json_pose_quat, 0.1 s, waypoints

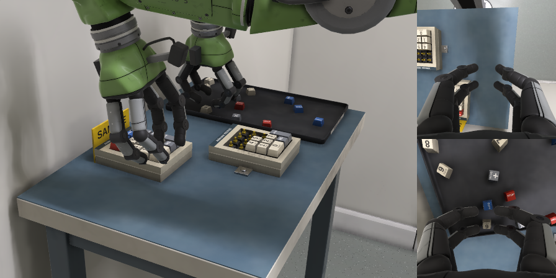R 566 -105 20, -2 -15 -99, -99 13 0, 23, tips 18 -20 131, 18 20 131, -18 20 130, -18 -20 131. L 477 251 101, -31 -10 -95, -2 99 -11, 30, tips 18 23 146, 18 -23 147, -18 -23 147, -18 23 147. Base. Camera 126 841 452, 38 -81 -44, -90 -44 2
{"right": {"position": [0.566, -0.105, 0.020], "rotation": [0.056, 0.657, -0.750, 0.049], "gripper": 0.023, "thumb": [0.018, -0.020, 0.131], "index": [0.018, 0.020, 0.131], "middle": [-0.018, 0.020, 0.130], "ring": [-0.018, -0.020, 0.131]}, "left": {"position": [0.477, 0.251, 0.101], "rotation": [0.157, -0.001, -0.986, 0.053], "gripper": 0.030, "thumb": [0.018, 0.023, 0.146], "index": [0.018, -0.023, 0.147], "middle": [-0.018, -0.023, 0.147], "ring": [-0.018, 0.023, 0.147]}, "base": [0.000, 0.000, 0.000]}

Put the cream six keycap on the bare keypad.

{"right": {"position": [0.566, -0.105, 0.012], "rotation": [0.054, 0.654, -0.753, 0.048], "gripper": 0.013, "thumb": [0.018, -0.014, 0.131], "index": [0.018, 0.015, 0.131], "middle": [-0.018, 0.015, 0.130], "ring": [-0.018, -0.015, 0.131]}, "left": {"position": [0.478, 0.251, 0.101], "gripper": 0.029}}
